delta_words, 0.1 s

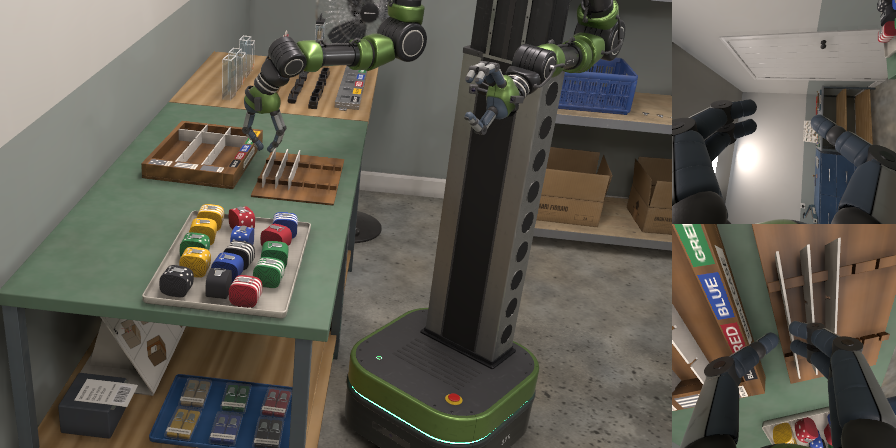R -124 769 1991, 11 99 -2, 98 -11 -19, 12, tips 0 -15 145, 12 14 146, -12 14 146. L 302 496 1613, -70 -16 -70, -3 98 -20, 55, tips 0 37 135, 12 -35 135, -12 -36 136. Base. Camera 845, 3 44 90, 100 -7 0

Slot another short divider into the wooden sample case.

R right 13 down 13 near 13 ccw 6 open 1t500500500i500500500m500499500 L right 0 close 1t500500500i500500500m500500500 B500500500
